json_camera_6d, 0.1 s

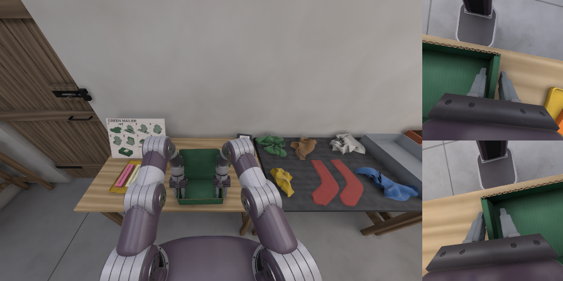R 60 323 832, 0 94 33, -100 0 0, 34. L -185 326 832, 0 94 34, -100 0 0, 30. Base. Camera 845, 0 -72 -69
{"right": {"position": [0.060, 0.323, 0.832], "rotation": [-0.003, 0.331, -0.944, -1.000, 0.000, 0.003], "gripper": 0.034}, "left": {"position": [-0.185, 0.326, 0.832], "rotation": [-0.001, 0.343, -0.939, -1.000, -0.002, 0.001], "gripper": 0.030}, "base": [0.000, 0.000, 0.000]}

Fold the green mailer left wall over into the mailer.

{"right": {"position": [0.060, 0.303, 0.805], "rotation": [-0.003, 0.463, -0.886, -1.000, 0.001, 0.004], "gripper": 0.036}, "left": {"position": [-0.184, 0.303, 0.806], "rotation": [-0.002, 0.472, -0.882, -1.000, -0.001, 0.001], "gripper": 0.033}, "base": [0.000, 0.000, 0.000]}
